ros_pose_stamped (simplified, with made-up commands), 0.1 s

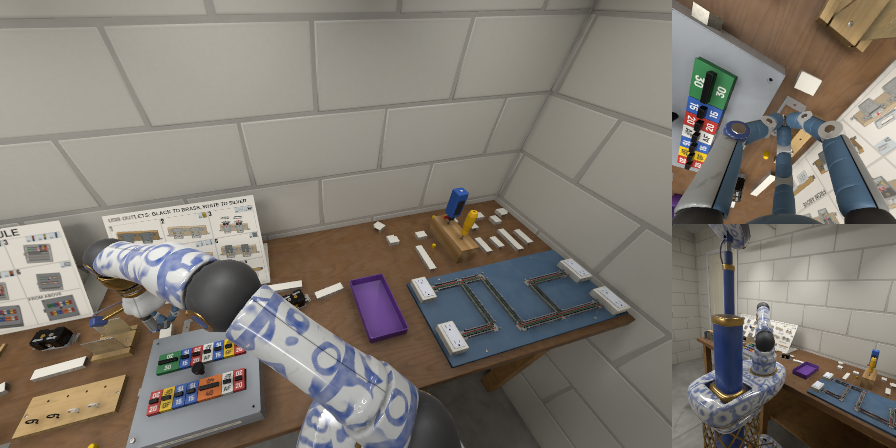R 452 476 986, 0 0 -100, 100 1 0, 4, tips 0 -10 147, 10 6 147, -8 4 146. Base. Camera 21 131 1624, 72 -18 -67, -25 -97 0
pose: {position: {x: 0.4523, y: 0.4765, z: 0.9862}, orientation: {x: 0.705, y: 0.710, z: 0.001, w: 0.002}}
gripper: {position: 0.0039}
thumb: {thumb_x: 0.0000, thumb_y: -0.0098, thumb_z: 0.1473}
index: {index_x: 0.0096, index_y: 0.0060, index_z: 0.1472}
middle: {middle_x: -0.0075, middle_y: 0.0044, middle_z: 0.1462}
base: {forward: 0.0000, left: 0.0000, turn_left: 0.000}

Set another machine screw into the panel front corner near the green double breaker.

pose: {position: {x: 0.4258, y: 0.4980, z: 0.9839}, orientation: {x: 0.704, y: 0.710, z: 0.000, w: 0.000}}
gripper: {position: 0.0000}
thumb: {thumb_x: 0.0000, thumb_y: -0.0024, thumb_z: 0.1440}
index: {index_x: 0.0006, index_y: -0.0010, index_z: 0.1422}
middle: {middle_x: -0.0005, middle_y: 0.0014, middle_z: 0.1432}
